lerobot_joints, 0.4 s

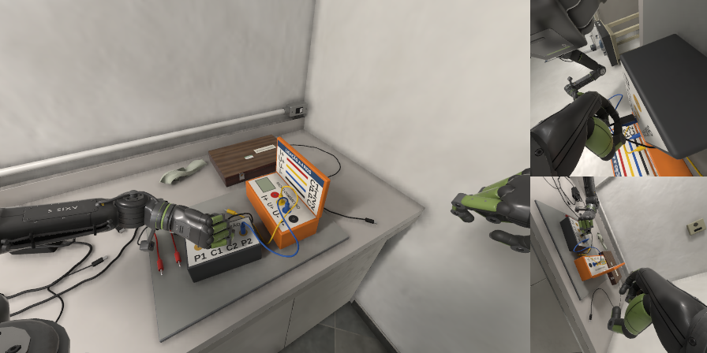R joints 47 46 2 132 -90 94 160, 385 -199 1191, 48 12 -87, 26 93 27, 14, tips 17 27 106, 17 68 108, 6 44 74, -10 40 66, -21 39 60. L joints 60 89 -84 120 -12 38 0, 387 212 1020, 77 -54 -35, 57 82 -3, 0, tips 17 -40 104, 19 -52 108, 7 -45 63, -10 -43 56, -22 -42 51. Torso joints 459. Base. Camera 102 28 1439, 74 26 -63, 33 -94 0
{"right_j1.pos": 46.8, "right_j2.pos": 46.5, "right_j3.pos": 1.7, "right_j4.pos": 131.6, "right_j5.pos": -89.8, "right_j6.pos": 93.8, "right_j7.pos": 160.4, "right_grip.pos": 14, "right_thumb_x.pos": 17.3, "right_thumb_y.pos": 26.8, "right_thumb_z.pos": 106.3, "right_index_x.pos": 17.2, "right_index_y.pos": 67.6, "right_index_z.pos": 107.5, "right_middle_x.pos": 6.3, "right_middle_y.pos": 43.5, "right_middle_z.pos": 74.0, "right_ring_x.pos": -9.6, "right_ring_y.pos": 40.1, "right_ring_z.pos": 66.3, "right_little_x.pos": -21.1, "right_little_y.pos": 38.9, "right_little_z.pos": 59.6, "left_j1.pos": 60.1, "left_j2.pos": 88.9, "left_j3.pos": -84.3, "left_j4.pos": 120.2, "left_j5.pos": -11.8, "left_j6.pos": 38.5, "left_j7.pos": -0.1, "left_grip.pos": 0, "left_thumb_x.pos": 17.2, "left_thumb_y.pos": -39.6, "left_thumb_z.pos": 104.0, "left_index_x.pos": 19.0, "left_index_y.pos": -52.3, "left_index_z.pos": 107.7, "left_middle_x.pos": 6.7, "left_middle_y.pos": -45.2, "left_middle_z.pos": 63.1, "left_ring_x.pos": -9.9, "left_ring_y.pos": -43.1, "left_ring_z.pos": 55.8, "left_little_x.pos": -21.7, "left_little_y.pos": -41.8, "left_little_z.pos": 50.6, "t1.pos": 458.6, "forward.pos": 0.0, "left.pos": 0.0, "turn_left.pos": 0.0}

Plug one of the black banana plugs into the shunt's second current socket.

{"right_j1.pos": 47.0, "right_j2.pos": 46.4, "right_j3.pos": 1.4, "right_j4.pos": 131.5, "right_j5.pos": -89.9, "right_j6.pos": 93.9, "right_j7.pos": 160.6, "right_grip.pos": 15, "right_thumb_x.pos": 17.0, "right_thumb_y.pos": 26.5, "right_thumb_z.pos": 106.7, "right_index_x.pos": 16.8, "right_index_y.pos": 67.4, "right_index_z.pos": 107.5, "right_middle_x.pos": 6.3, "right_middle_y.pos": 43.8, "right_middle_z.pos": 73.3, "right_ring_x.pos": -9.7, "right_ring_y.pos": 40.1, "right_ring_z.pos": 65.5, "right_little_x.pos": -20.8, "right_little_y.pos": 38.8, "right_little_z.pos": 59.7, "left_j1.pos": 58.9, "left_j2.pos": 88.3, "left_j3.pos": -85.2, "left_j4.pos": 119.4, "left_j5.pos": -11.0, "left_j6.pos": 38.2, "left_j7.pos": -2.6, "left_grip.pos": 1, "left_thumb_x.pos": 19.8, "left_thumb_y.pos": -54.6, "left_thumb_z.pos": 94.9, "left_index_x.pos": 23.3, "left_index_y.pos": -35.5, "left_index_z.pos": 96.1, "left_middle_x.pos": 6.7, "left_middle_y.pos": -45.2, "left_middle_z.pos": 63.0, "left_ring_x.pos": -10.1, "left_ring_y.pos": -43.3, "left_ring_z.pos": 55.7, "left_little_x.pos": -21.0, "left_little_y.pos": -41.0, "left_little_z.pos": 51.4, "t1.pos": 458.2, "forward.pos": 0.1, "left.pos": 0.0, "turn_left.pos": 0.0}
